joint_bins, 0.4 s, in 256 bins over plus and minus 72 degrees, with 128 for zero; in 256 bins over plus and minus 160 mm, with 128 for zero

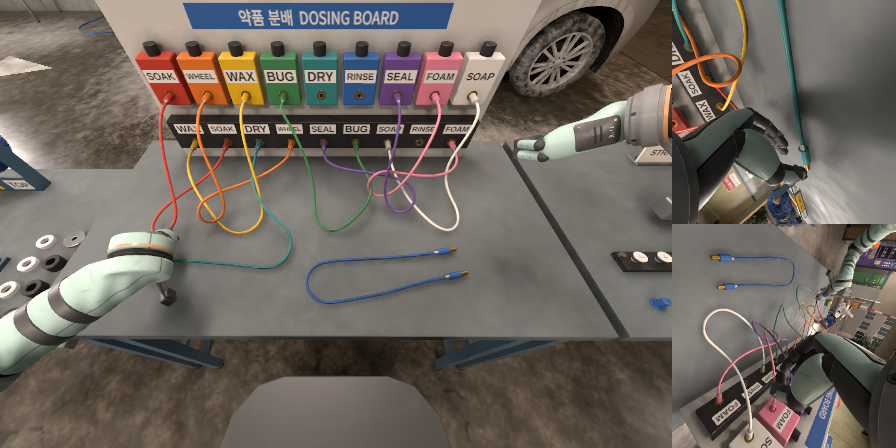R joints 80 108 -65 120 137 -44 -92, 495 -309 1075, 80 -1 -60, -19 95 -27, 0, tips 15 31 90, 15 47 91, 6 37 62. L joints 16 60 -22 133 50 -124 48, 413 394 866, 1 81 -59, -94 21 27, 25, tips 13 -11 105, 15 -48 92, 4 -49 105. Torso joints 215. Base. Head 0 45. Camera 155 0 1328, 58 0 -81, 0 -100 0

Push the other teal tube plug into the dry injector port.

128 128 128 128 128 128 128 0 128 128 128 128 128 128 128 128 128 125 130 125 125 121 137 126 79 128 128 128 128 128 128 128 128 128 128 128 128 128 128 128
